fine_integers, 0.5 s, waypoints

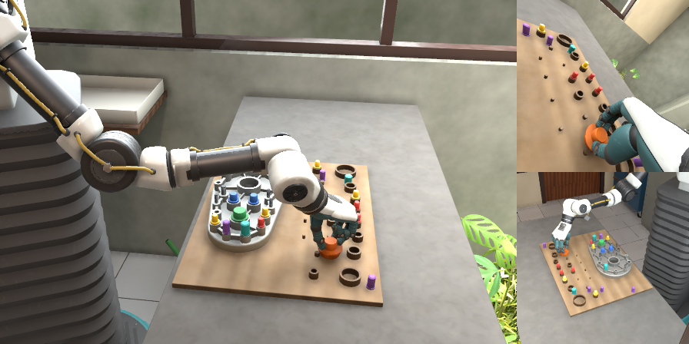R 598 -368 44, 5 1 -100, 98 22 5, 23, tips 15 28 125, 24 64 126, 7 66 126, -10 40 66, -21 39 60. Base. Camera 205 -1111 687, 26 82 -50, 95 -30 0
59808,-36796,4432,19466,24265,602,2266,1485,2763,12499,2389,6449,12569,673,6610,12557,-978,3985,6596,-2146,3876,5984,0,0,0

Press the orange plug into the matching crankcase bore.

58918,-34574,8513,18343,25133,649,483,1658,4624,11902,2284,5437,12269,585,5624,12193,-973,4017,6088,-2021,4017,5477,-6,-1,-2
